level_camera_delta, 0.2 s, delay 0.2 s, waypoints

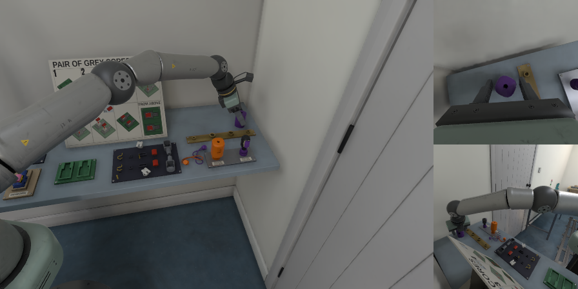R 123 579 819, 48 88 3, 6 0 -100, 58. Base. Camera 617, 3 66 75, 100 -5 0

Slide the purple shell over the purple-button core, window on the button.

R500500500500501500460 B500500500
